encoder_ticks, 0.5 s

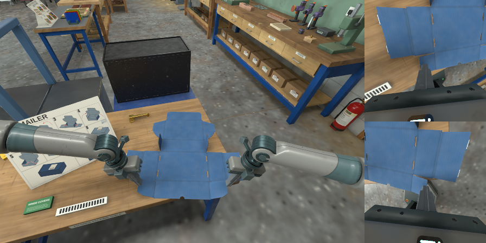R joints 48 52 -77 120 63 -72 66, 449 -201 66, 0 23 -97, -1 -97 -23, 0. L joints 78 48 -116 120 66 -51 79, 452 187 67, 0 -24 -97, 0 -97 24, 0. Torso joints 892. Base. Head 0 46. Camera 137 0 768, 69 0 -72, 0 -100 0
2593,2640,1169,3417,2764,1229,2803,0,2932,2592,725,3415,2796,1463,2943,0,892,0,0,2048,2049,2570

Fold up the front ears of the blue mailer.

2533,2682,1160,3333,2807,1394,2668,0,2865,2637,714,3332,2832,1610,2800,0,892,0,0,2048,2049,2569
